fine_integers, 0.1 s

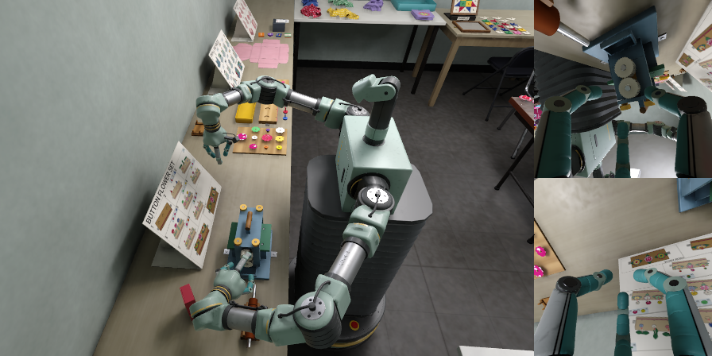R 563 -118 235, -5 -8 -100, 74 67 -9, 35, tips 0 -26 146, 23 13 146, -22 13 147. L 420 311 146, -24 -84 -48, 96 -14 -23, 69, tips 0 43 147, 37 -21 147, -37 -22 147. Base. Camera 307 824 1056, 5 -71 -70, -100 -7 0
56348,-11820,23461,-12595,-28613,1508,3537,0,-2552,14644,2268,1270,14631,-2202,1293,14673,42019,31131,14562,16679,16490,-12120,6940,0,4291,14663,3675,-2095,14676,-3702,-2165,14661,0,0,0

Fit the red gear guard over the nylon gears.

56479,-11895,23366,-12591,-28596,1501,3535,0,-2606,14648,2279,1267,14626,-2195,1284,14678,46134,34310,15757,21007,15714,-11155,6946,0,4276,14662,3698,-2098,14668,-3680,-2169,14699,1,-5,0
